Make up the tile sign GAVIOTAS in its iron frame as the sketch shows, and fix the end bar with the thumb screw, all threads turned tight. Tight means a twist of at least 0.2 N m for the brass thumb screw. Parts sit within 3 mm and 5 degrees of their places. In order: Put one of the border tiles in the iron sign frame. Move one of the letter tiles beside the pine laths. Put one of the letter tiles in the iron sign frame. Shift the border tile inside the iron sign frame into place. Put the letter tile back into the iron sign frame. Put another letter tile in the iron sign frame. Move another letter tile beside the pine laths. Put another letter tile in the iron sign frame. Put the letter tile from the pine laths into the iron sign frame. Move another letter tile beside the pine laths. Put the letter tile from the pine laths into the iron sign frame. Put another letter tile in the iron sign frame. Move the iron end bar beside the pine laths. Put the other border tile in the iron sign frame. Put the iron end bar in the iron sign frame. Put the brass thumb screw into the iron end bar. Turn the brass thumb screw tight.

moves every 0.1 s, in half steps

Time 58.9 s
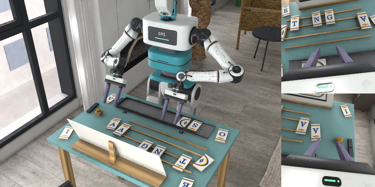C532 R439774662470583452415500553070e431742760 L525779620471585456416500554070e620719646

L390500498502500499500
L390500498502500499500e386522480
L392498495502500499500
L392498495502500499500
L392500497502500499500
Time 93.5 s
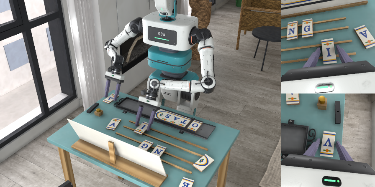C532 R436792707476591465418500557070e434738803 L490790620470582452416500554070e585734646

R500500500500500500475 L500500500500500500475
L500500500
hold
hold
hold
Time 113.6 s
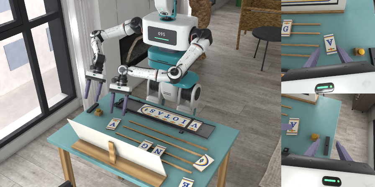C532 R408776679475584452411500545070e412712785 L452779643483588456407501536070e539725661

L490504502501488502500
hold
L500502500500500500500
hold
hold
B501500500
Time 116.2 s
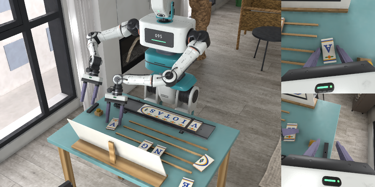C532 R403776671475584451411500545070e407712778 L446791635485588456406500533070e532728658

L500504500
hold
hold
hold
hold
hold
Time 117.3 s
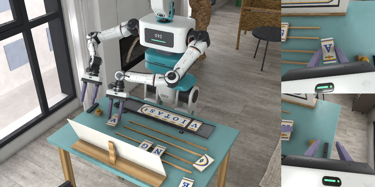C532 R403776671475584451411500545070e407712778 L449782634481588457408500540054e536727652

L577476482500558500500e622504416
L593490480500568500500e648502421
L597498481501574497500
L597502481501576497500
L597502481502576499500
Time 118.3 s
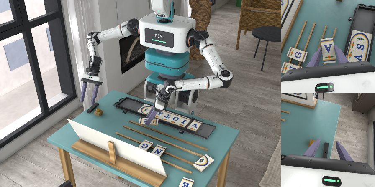C532 R403776671475584451411500545070e407712778 L501779624454588510521500598054e605716632

L605500478500578500500
L607500477500578500500
L609500476500578500500
L609500478499580498500
L611500478499580498500
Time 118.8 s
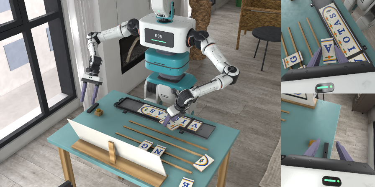C532 R403776671475584451411500545070e407712778 L530779617473588538582500557054e611711632

L610500476499580498500e488484490
L612502475499580498500e488482490
L612502473499580498500
L612502473499580498500
L602502475499572498500
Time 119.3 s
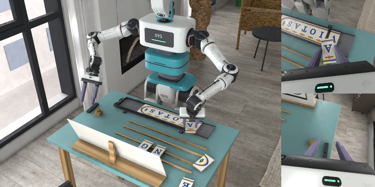C532 R403776671475584451411500545070e407711778 L561779610506588547599501485054e610708631

L590504477499562498500
L570508480499550498500
L550512486499536498500
L529514491499520498500
L510514498497508499500
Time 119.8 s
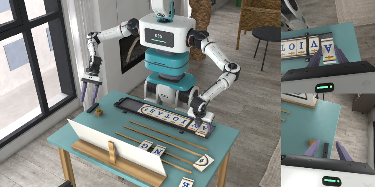C532 R403776671475584451411500545070e407712778 L578781606525588540585500447054e612707632

L500510500
L500504500500500500500
hold
hold
hold
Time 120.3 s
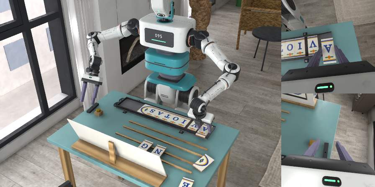C532 R403776671475584451411500545070e407711778 L578783606526588539584500446054e612707632

B493500500
B482500500
B473500500
B475500500
hold
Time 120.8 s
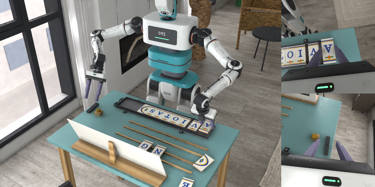C532 R409775680475583451411500545070e413711786 L584782615525589539584500446054e617707640

hold
hold
hold
hold
hold
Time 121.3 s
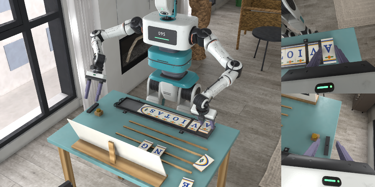C532 R408776679475584451411500545070e413711786 L583783614525588539584500446054e617707640

hold
L500506500
L501514502
L499520503
L498524501
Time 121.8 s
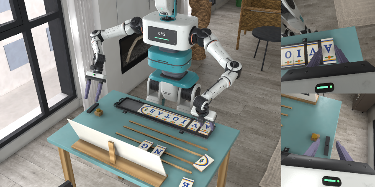C532 R408776679475584451411500545070e413711786 L583786615526588540584500446054e617708640

L496522501
L494518502
L494512502
L497506503500500500510
L499502503500500500506
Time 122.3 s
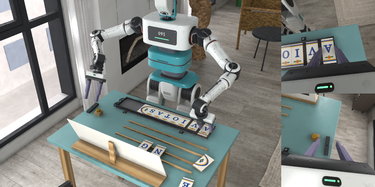C532 R408776679475584451411500545070e413711786 L582790615526588540584500446054e615710640

L498502501
hold
hold
hold
hold
L493500505
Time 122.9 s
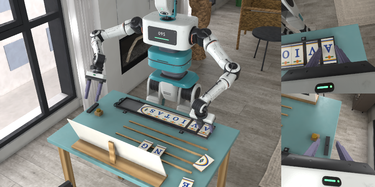C532 R408776679475584451411500545070e413711786 L582790615526588540584500446060e615710640

L485500510
L474500516
L467500521
L462500525
L459500526
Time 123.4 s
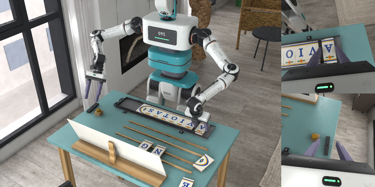C532 R408776679475584451411500545070e413711786 L575790620526588539584500446060e613712640

L460500525
L465500522
L476500515
L485500510
L491500505
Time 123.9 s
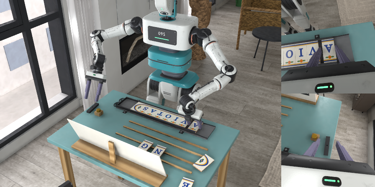C532 R408776679475584451411500545070e413711786 L567790625526588539584500446060e610713639

hold
hold
hold
L500486500
L497472499500496500500
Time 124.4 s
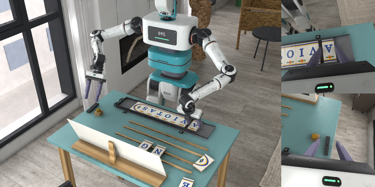C532 R408776679475584451411500545070e413712786 L566788625526588540584500446060e610713639

L486458492500484500500
L474452486502468499510
L455464476504448499500e479488491
L439482467504432499500e471494490
L435494464504426499500
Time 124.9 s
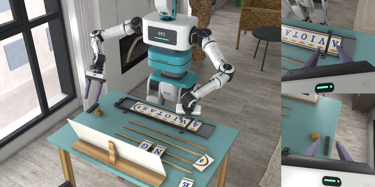C532 R408776679475584451411500545070e413712786 L555779619506587549599500489070e606710637

L435498464504426500500
L433500463503424501500
L433500463503424501500
L435500463503424501500
L434500461501424504500
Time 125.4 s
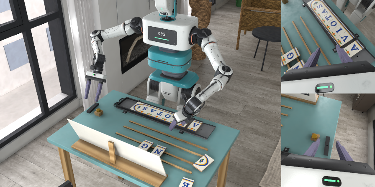C532 R408776679475584451411500545070e413712786 L536779609470585543581499558070e604713637

L436500460501424504500e524504508
L438500459501424504500e526502507
L435500458501424504500
L436500460501424504500
L437498457500424504500
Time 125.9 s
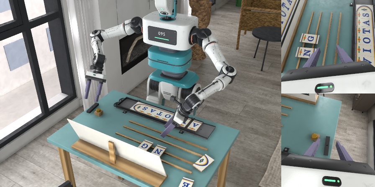C532 R408776679475584451411500545070e413711786 L520779598448584516529500596070e609715639

L440500459500424504500
L442500460500426504500
L442500460500426504500
L440500460498426505500e460520496
L440500460498426505500e440530499
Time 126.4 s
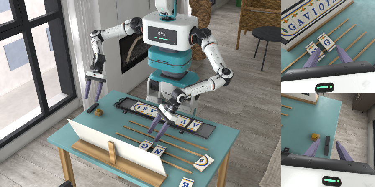C532 R408776679475584451411500545070e413712786 L502779586448581473453500588070e605718639

L448498464497430503500
L458500467497438503500
L467502474499452503500
L475502479498464501500
L484502487497476499500
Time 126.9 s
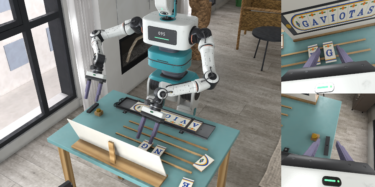C532 R408776679475584451411500545070e413711786 L492779579465579450418500558070e587723640

L492504495500486500500
hold
hold
L501510497497498499500
L499522498497496499500
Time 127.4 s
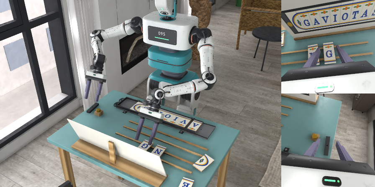C532 R408776679475584451411500545070e413711786 L491781578468579448415500553070e583724641

L497532499500496500500
L499534498500496500500
L500532500500496500500
L500524500
L500514500
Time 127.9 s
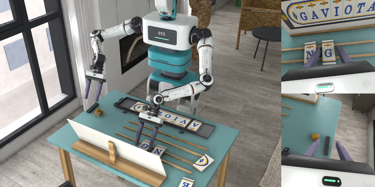C532 R408776679475584451411500545070e413711786 L491789578469579447414500551070e581727643

L500508500
L500504500
hold
L500500500500500500475
hold
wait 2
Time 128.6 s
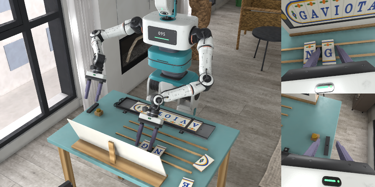C532 R408776679475584451411500545070e413711786 L491790578469579447414500551069e580728643

hold
hold
L500498500
L500488500
L503472501
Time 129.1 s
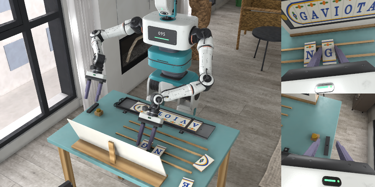C532 R408776679475584451411500545070e413711786 L491788578469579447414500551054e581728643

L515456505e525482486
L532448511
L562462522500502500500
L585482532
L596496534
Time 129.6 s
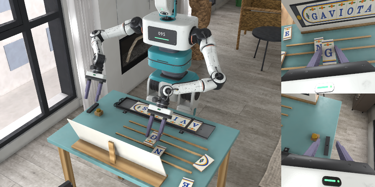C532 R408776679475584451411500545070e413712786 L504779583469579447414500551054e597724641

L599500536
L597502536502502499500
L597500536e598466523
L599500536
L599502536
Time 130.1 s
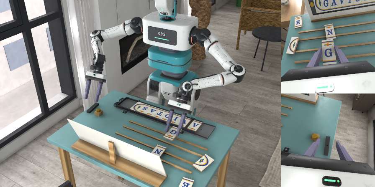C532 R408776679475584451411500545070e413712786 L533779593468579448415500552054e624718647

L597502536500502500500
L597502536
L597500536
L596500534502502499500
L596502534
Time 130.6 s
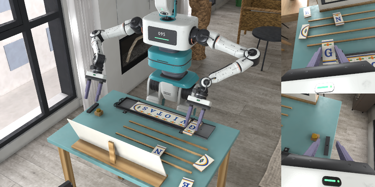C532 R408776679475584451411500545070e413712786 L558779602467579448415500553054e647699660

L594506535
L585512532
L569518525
L552524519
L537524512
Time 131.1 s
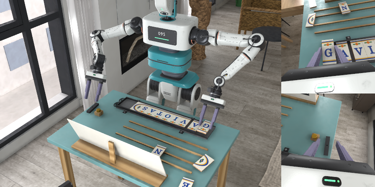C532 R408776679475584451411500545070e413712786 L580783610467579448416500554054e654681669

L520520507
L507514502
L502508499
hold
hold
hold
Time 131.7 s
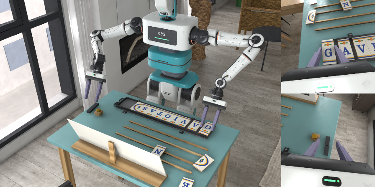C532 R408776679475584451411500545070e413712786 L581786611467579449416500554054e654681669

L497504499
L496510500500498500500
L494514502
L493514503
L494510502
